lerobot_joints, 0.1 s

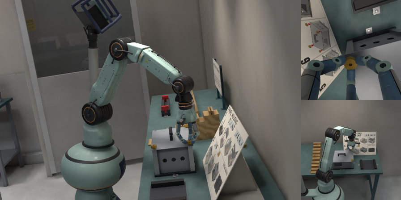R joints 32 22 97 5 55 -169, 416 -263 1013, 0 0 -100, -70 72 0, 19, tips 0 -19 147, 15 9 146, -14 8 146. Torso joints 276. Base. Camera 393 -1929 1636, -7 97 -24, 99 4 -13
{"j1.pos": 32.2, "j2.pos": 21.6, "j3.pos": 96.8, "j4.pos": 5.0, "j5.pos": 55.3, "j6.pos": -169.1, "grip.pos": 14, "thumb_x.pos": 0.0, "thumb_y.pos": -19.1, "thumb_z.pos": 146.5, "index_x.pos": 15.3, "index_y.pos": 9.5, "index_z.pos": 146.5, "middle_x.pos": -13.7, "middle_y.pos": 8.4, "middle_z.pos": 146.0, "t1.pos": 275.6, "forward.pos": 0.0, "left.pos": 0.0, "turn_left.pos": 0.0}

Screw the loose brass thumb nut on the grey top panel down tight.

{"j1.pos": 32.2, "j2.pos": 21.6, "j3.pos": 96.8, "j4.pos": 5.1, "j5.pos": 55.3, "j6.pos": -154.9, "grip.pos": 3, "thumb_x.pos": 0.0, "thumb_y.pos": -9.7, "thumb_z.pos": 142.5, "index_x.pos": 3.9, "index_y.pos": 1.9, "index_z.pos": 140.9, "middle_x.pos": -3.5, "middle_y.pos": 2.4, "middle_z.pos": 140.5, "t1.pos": 275.7, "forward.pos": 0.0, "left.pos": 0.0, "turn_left.pos": 0.0}
